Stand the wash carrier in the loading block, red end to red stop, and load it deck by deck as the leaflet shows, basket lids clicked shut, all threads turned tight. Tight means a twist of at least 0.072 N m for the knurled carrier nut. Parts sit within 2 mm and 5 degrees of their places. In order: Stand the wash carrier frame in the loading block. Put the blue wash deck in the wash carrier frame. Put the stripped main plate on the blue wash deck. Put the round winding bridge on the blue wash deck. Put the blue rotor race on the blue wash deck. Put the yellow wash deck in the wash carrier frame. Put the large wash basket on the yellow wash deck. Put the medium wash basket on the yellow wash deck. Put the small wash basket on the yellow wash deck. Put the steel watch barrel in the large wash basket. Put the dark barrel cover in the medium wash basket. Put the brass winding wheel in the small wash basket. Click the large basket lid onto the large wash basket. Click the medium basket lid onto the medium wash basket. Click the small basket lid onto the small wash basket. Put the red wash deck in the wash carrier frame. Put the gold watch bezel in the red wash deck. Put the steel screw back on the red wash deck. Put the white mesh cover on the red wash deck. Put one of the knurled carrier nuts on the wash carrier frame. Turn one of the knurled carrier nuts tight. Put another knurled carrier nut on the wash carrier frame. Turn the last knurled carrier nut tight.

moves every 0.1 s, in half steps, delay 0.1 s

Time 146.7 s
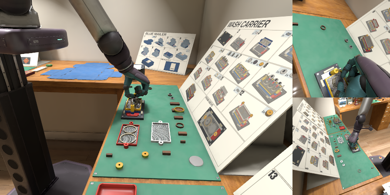C523 R490566403493600496585508552003t517533606i518560608m507543574r490539564l479539559e430438366

R520480513r500501501
R542480524
R566486540
R590490551
R603496560e581502616
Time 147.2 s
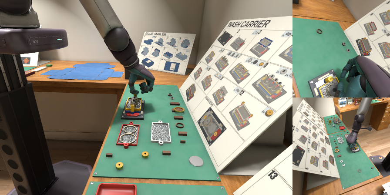C523 R496563406493600496585508552003t517533606i518560608m507543574r490540566l479539560e435434373

R612504564498502499500e581514626
R611512566e576528622
R608520563e568544613
R594528555e559554596
R579536545
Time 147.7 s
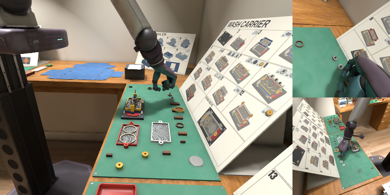C523 R519565419492600495585509552003t517533606i518560608m507543574r490540566l479539560e452438398

R555538531
R532538518
R513528506
hold
R498506499
